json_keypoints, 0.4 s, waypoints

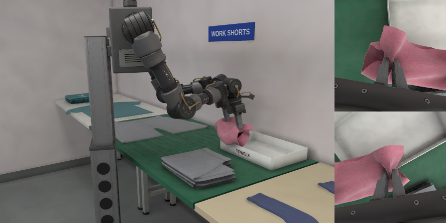R 556 -88 159, 22 2 -98, 7 -100 0, 10. L 546 67 158, 22 2 -97, 7 -100 0, 9. Base. Camera 1 -1516 566, 13 97 -21, 99 -14 -3
{"right": {"points": [530.2, -90.5, 275.8, 555.4, -73.7, 158.8, 557.4, -103.2, 158.7]}, "left": {"points": [518.9, 65.0, 275.0, 546.6, 52.8, 157.9, 544.6, 81.9, 158.1]}, "base": [0.0, 0.0, 0.000]}

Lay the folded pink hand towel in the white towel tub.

{"right": {"points": [668.4, -175.3, 271.1, 688.1, -152.9, 154.1, 698.0, -177.8, 154.1]}, "left": {"points": [609.0, -28.7, 269.8, 638.8, -30.5, 152.9, 629.2, -6.8, 152.9]}}
